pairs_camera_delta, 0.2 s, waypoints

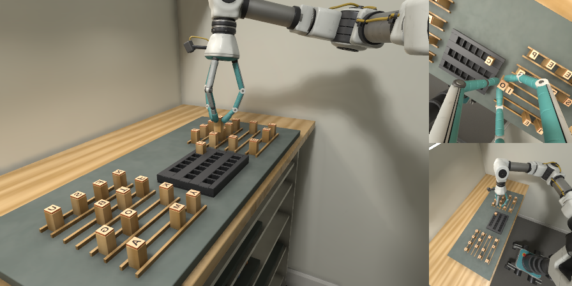R 8 -64 775, -6 97 23, 47 -17 87, 15, tips 0 -9 198, 15 7 199, -14 6 199. Base. Camera 339, -1 -93 -36

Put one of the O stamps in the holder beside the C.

position x=-40 y=+19 z=-44 rotation rx=-0.2 ry=-0.1 rz=+0.2 grip=-15 thumb thumb_x=+0 thumb_y=+1 thumb_z=+0 index index_x=-7 index_y=-2 index_z=-2 middle middle_x=+6 middle_y=-1 middle_z=-2 | base forward=+0 left=+0 turn_left=+0.0
